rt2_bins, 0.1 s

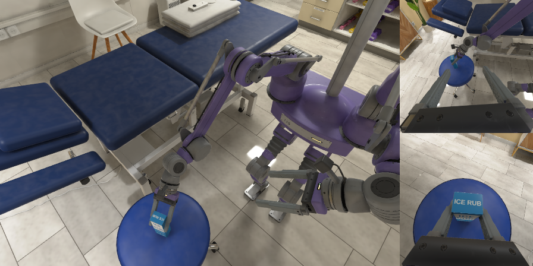R 693 -156 627, 64 28 -72, 40 -92 0, 49. L 477 83 962, 23 -76 -60, -96 -28 -2, 80. Camera 780 157 1502, -44 -46 -77, -71 70 -1

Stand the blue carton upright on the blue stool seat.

0 128 128 128 128 128 128 0 128 128 128 128 128 128 0
